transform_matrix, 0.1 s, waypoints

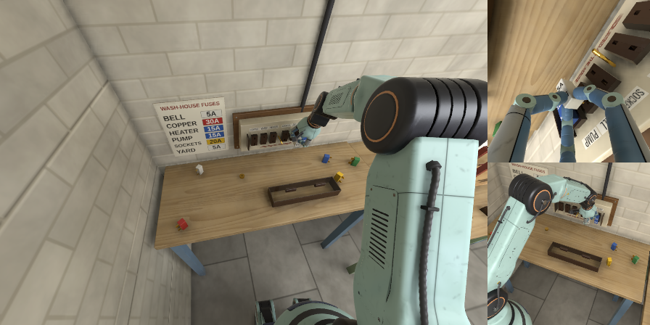R 651 -74 1011, 42 6 -91, 90 13 42, 13, tips 0 -10 142, 16 7 144, -15 6 145. Base. Head -3 48. Camera 50 206 1535, 67 -3 -75, -4 -100 0
matrix: -0.147 0.897 0.417 0.651 0.989 0.135 0.059 -0.074 -0.003 0.421 -0.907 1.011; gripper: 0.013; thumb: 0.000 -0.010 0.142; index: 0.016 0.007 0.144; middle: -0.015 0.006 0.145
base: 0.000 0.000 0.000
head: -0.044 0.842

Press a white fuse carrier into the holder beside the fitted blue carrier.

matrix: -0.156 0.888 0.432 0.654 0.988 0.147 0.054 -0.073 -0.015 0.435 -0.900 1.011; gripper: 0.017; thumb: 0.000 0.007 0.131; index: -0.018 -0.008 0.118; middle: 0.019 -0.009 0.117
